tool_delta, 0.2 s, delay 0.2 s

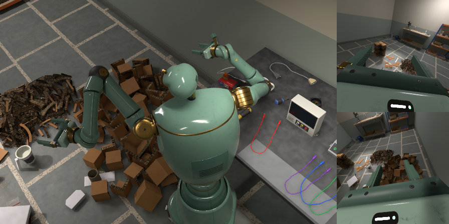R 24 1311 1529, -72 33 61, 66 3 75, 59. L -653 1141 874, -96 7 28, 29 4 96, 110. Base. Camera 2421, -9 77 63, 99 11 0

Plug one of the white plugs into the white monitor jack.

R489538506469491514492 L500500500 B500500500
